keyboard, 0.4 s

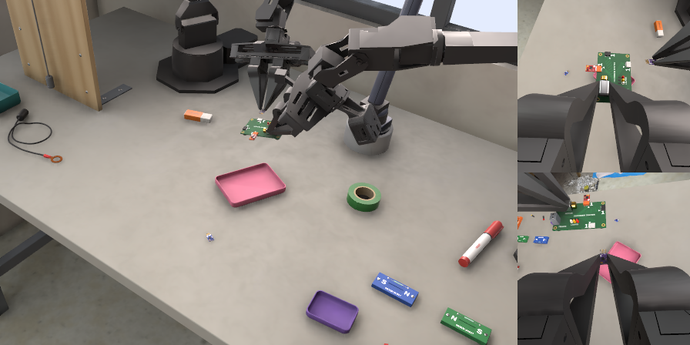R 37 500 804, -11 73 -67, -91 20 37, 8. L 54 482 704, -47 84 27, 39 -7 92, 11. Camera 669, 3 63 77, 100 -6 0

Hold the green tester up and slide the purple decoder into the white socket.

R> d12 r16 s11 i1 e1 l2 x4 L> d3 r5 s3 k3 e1 l2 x4
